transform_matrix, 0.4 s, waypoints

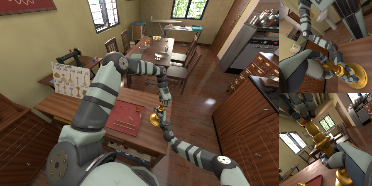R 523 161 955, 17 98 -2, 98 -17 2, 0, tips 12 40 102, 17 43 106, 4 37 103, -10 38 102. L 515 120 1065, 0 0 -100, 54 84 0, 26, tips 13 -20 105, 20 -58 105, 5 -58 105, -9 -34 55. Base. Head 33 46. Camera 123 45 1548, 58 37 -72, 54 -84 0
right matrix: -0.018 0.985 0.174 0.523 0.024 -0.173 0.985 0.161 1.000 0.022 -0.020 0.955; gripper: 0.000; thumb: 0.012 0.040 0.102; index: 0.017 0.043 0.106; middle: 0.004 0.037 0.103; ring: -0.010 0.038 0.102
left matrix: -0.841 0.541 0.001 0.515 0.541 0.841 0.004 0.120 0.001 0.004 -1.000 1.065; gripper: 0.026; thumb: 0.013 -0.020 0.105; index: 0.020 -0.058 0.105; middle: 0.005 -0.058 0.105; ring: -0.009 -0.034 0.055
base: 0.000 0.000 0.000
head: 0.570 0.803

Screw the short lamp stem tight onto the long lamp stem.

right matrix: -0.018 0.985 0.171 0.524 0.023 -0.171 0.985 0.161 1.000 0.022 -0.020 0.955; thumb: 0.015 0.053 0.095; index: 0.016 0.029 0.099; middle: 0.004 0.035 0.102
left matrix: -0.841 0.541 0.001 0.515 0.541 0.841 0.005 0.119 0.002 0.004 -1.000 1.064; gripper: 0.006; thumb: 0.015 -0.045 0.095; index: 0.019 -0.045 0.101; middle: 0.005 -0.046 0.101; ring: -0.009 -0.034 0.053
